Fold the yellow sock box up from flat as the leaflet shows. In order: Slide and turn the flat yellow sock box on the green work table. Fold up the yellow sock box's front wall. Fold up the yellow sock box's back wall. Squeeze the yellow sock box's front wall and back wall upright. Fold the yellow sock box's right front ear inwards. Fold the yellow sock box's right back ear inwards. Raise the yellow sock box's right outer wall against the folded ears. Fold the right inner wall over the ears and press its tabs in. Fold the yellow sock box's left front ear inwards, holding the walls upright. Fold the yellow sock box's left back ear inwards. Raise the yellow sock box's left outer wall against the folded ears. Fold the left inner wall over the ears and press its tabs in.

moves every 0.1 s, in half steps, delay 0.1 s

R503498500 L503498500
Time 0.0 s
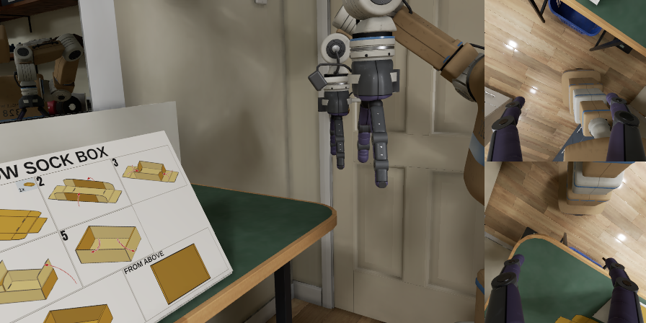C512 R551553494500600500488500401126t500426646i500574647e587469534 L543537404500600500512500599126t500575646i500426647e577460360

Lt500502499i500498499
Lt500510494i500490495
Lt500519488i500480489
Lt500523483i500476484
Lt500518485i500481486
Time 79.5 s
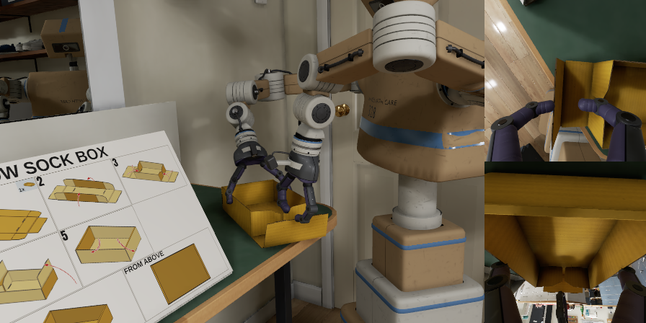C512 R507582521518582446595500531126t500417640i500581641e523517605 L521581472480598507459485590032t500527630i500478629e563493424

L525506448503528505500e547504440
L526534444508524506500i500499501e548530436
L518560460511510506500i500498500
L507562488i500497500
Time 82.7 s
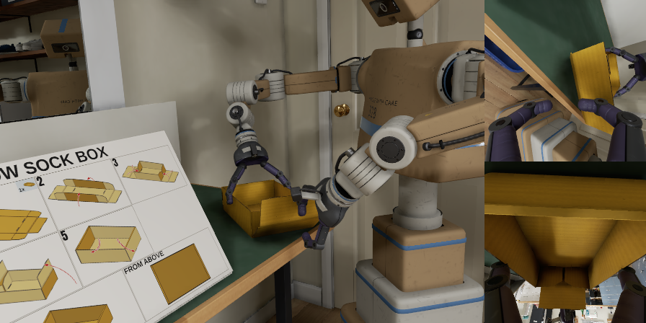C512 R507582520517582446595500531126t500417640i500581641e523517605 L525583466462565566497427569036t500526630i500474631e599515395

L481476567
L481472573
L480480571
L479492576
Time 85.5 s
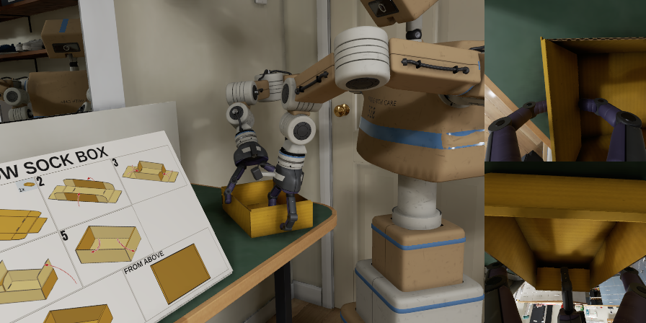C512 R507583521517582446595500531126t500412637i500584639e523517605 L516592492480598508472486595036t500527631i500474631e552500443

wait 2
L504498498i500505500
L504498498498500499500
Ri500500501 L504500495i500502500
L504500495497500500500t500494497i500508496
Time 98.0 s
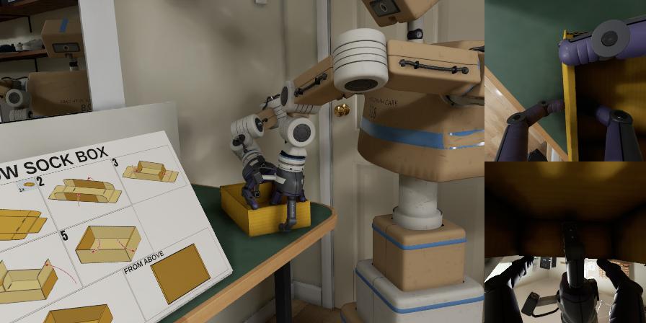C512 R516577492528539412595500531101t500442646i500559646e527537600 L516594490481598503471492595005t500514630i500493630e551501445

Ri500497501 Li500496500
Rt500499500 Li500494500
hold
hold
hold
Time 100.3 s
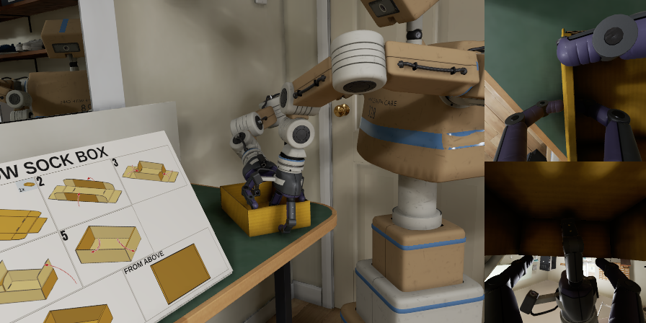C512 R516576492528541413595500531100t500441646i500557647e527536600 L516594490481598503471492595003t500511629i500491629e551501445

Rt500500501
hold
R503496500i500499500 Lt500499500i500501500
R503492500t500501500 Lt500501500i500499501
Lt500503500i500497501
Ri500501500 Lt500506500i500495500
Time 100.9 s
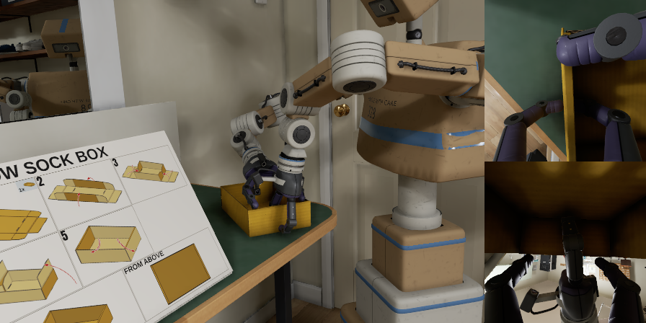C512 R516576492528541413595500531098t500441646i500556647e526536600 L516595490481598503471492595005t500512629i500490629e551501445

Ri500502500 Lt500507500i500492500
L502498501t500504501i500494501
hold
R503492500503500500500t500494500i500507500 Lt500509502i500490501
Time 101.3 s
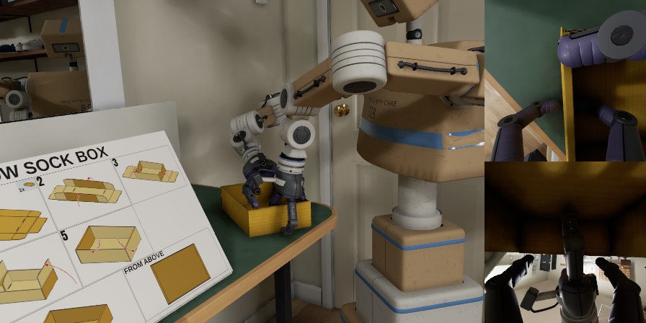C512 R516576492528541413595500531099t500442646i500558647e526536600 L516595490481598503471492595019t500519630i500483630e551501445

R503482500510500503500 L503496500t500515503i500479508
R497470519516500506500i500505499 L503492500t500518507i500481508
R485466555520500507500 L506490499i500483508
R474464588520500507500 L507482498t500506504i500484506
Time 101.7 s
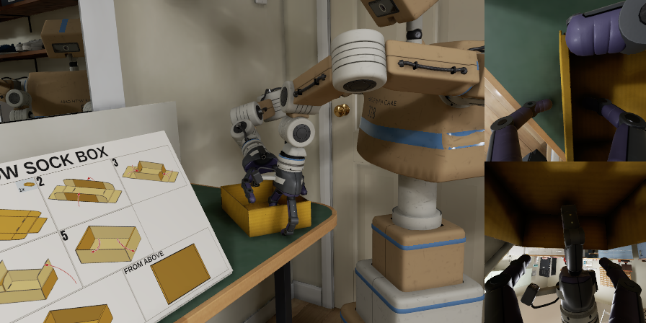C512 R514571497526550418595500530111t500436646i500564647e525529603 L516593490481598503471492595050t500537637i500470636e551500445

R472462596520500507500 L510466498i500484505e507474495
R472462599520498507500 L514444499
R479462597520498507500 L517426498i500501499
R482464600520498507500 L518418491504500501500i500505498
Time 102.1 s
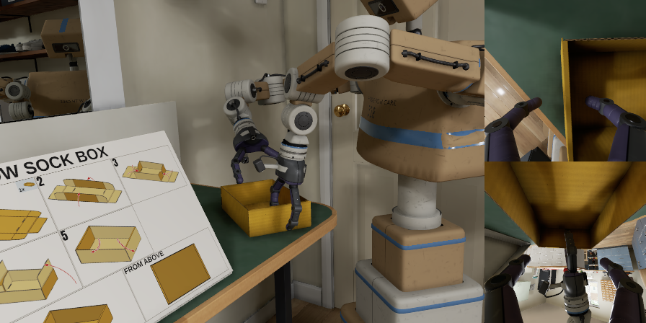C512 R508564517523563426595500530112t500436646i500564646e524517615 L518583489481598503471492595066t500538638i500456640e553493443

R485464602523500506500 L516416477509502502500i500505499
R491464599523498506500 L518422463513502503500
R492462600523498506500e515438538 L527426455515502504500i500502500
R492464600522498505500e518440538 L538432451515502504500
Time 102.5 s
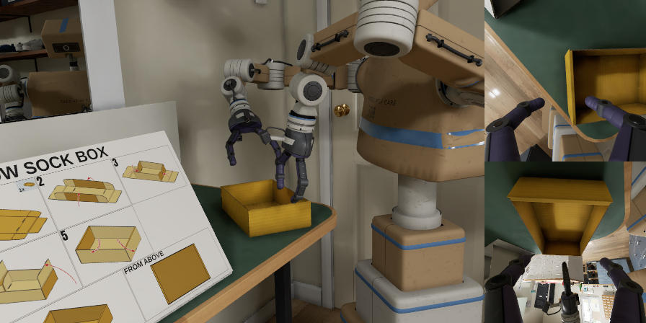C512 R505558538520574436595501530112t500436646i500564646e527506626 L522567483478597511472483595061t500539638i500461639e562485430

R494464601522500505500 L544436451515504504500
R495470584519500505500 L537450458513504503500
R500484544 L522474477
hold
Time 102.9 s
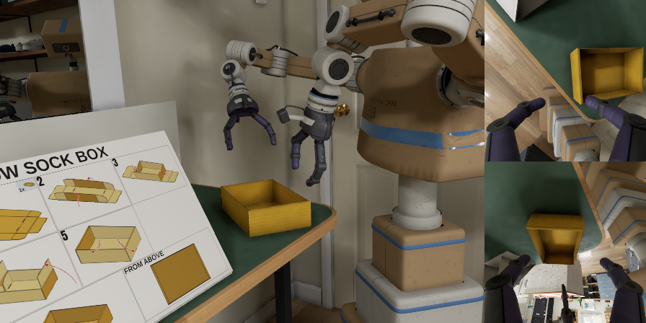C512 R504552554517582445595501530112t500436646i500564646e531498632 L529557475475595520475474593060t500539638i500462639e573483418

hold
R502498501
hold
L504498501
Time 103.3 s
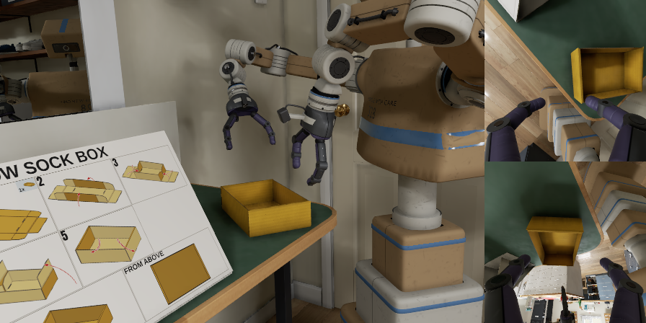C512 R503553555517582445595500530112t500436646i500564646e531497632 L529557475476595520475475593060t500539638i500462639e574483417

hold
hold
hold
hold
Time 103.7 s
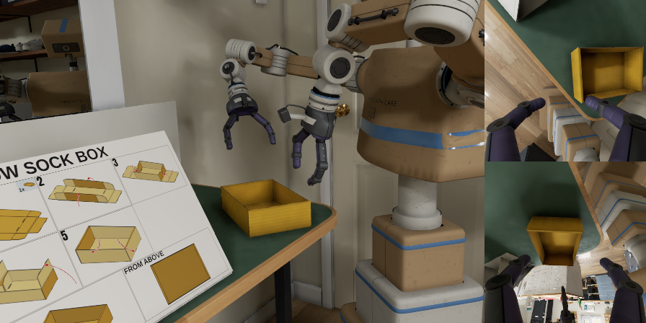C512 R503553555517582445595500530112t500436646i500564646e531497632 L529557475476595519475475593060t500539638i500462639e574483417

hold
hold
hold
hold
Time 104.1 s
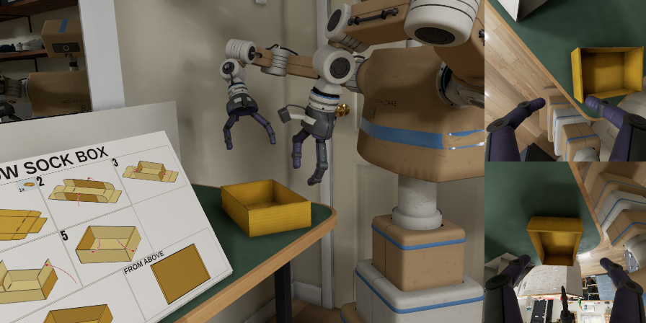C512 R504553554517582445595500531112t500436646i500564646e531497632 L529557475476595519475475593060t500539638i500462639e574483417

done
